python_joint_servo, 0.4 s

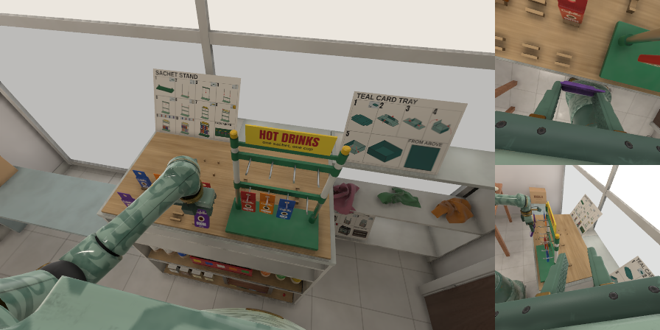R joints 43 73 -20 86 -75 92 69, 460 -383 585, 38 84 -40, 90 -22 39, 31. L joints 11 24 -26 102 61 -116 69, 387 225 162, 12 0 -99, 3 -100 0, 47. Torso joints 600. Base. Head 12 50. Camera 89 16 774, 63 13 -77, 21 -98 0
right.servo_j([0.747, 1.277, -0.348, 1.499, -1.304, 1.604, 1.208])
right.gripper.move(0.031)
left.servo_j([0.198, 0.410, -0.458, 1.784, 1.071, -2.027, 1.207])
left.gripper.move(0.047)
torso.move(0.600)
base.move(0.000, 0.000, 0.000)
head.move(0.209, 0.871)

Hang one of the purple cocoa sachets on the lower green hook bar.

right.servo_j([0.746, 1.278, -0.347, 1.499, -1.303, 1.604, 1.207])
left.servo_j([0.266, 0.186, -0.598, 1.757, 1.001, -2.188, 1.428])
left.gripper.move(0.041)
